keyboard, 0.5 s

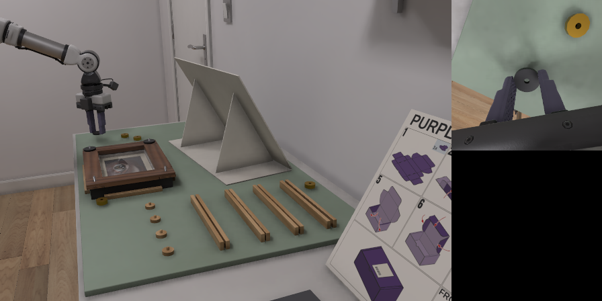R -439 409 1472, 0 100 0, 89 0 -45, 31. Base. Camera 456, -1 32 95, 100 4 0

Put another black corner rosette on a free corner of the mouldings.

> d26 r24 s92 x31
